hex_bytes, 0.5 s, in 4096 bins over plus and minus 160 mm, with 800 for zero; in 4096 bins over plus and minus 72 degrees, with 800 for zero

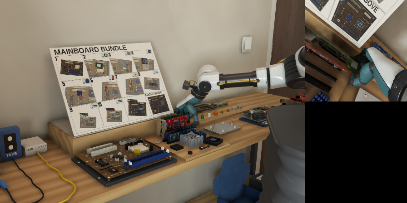R 134 424 1212, 6 98 -17, -68 17 71, 33, tips 15 14 111, 16 80 112, 6 44 74, -10 40 66, -21 39 59. Base. Camera 432, 0 26 97, 100 -1 0

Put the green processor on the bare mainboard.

7FF80984E800800800DB07FF8397ED80C7C77D18007FF7DA7FF8037D38057FF7D9800800800
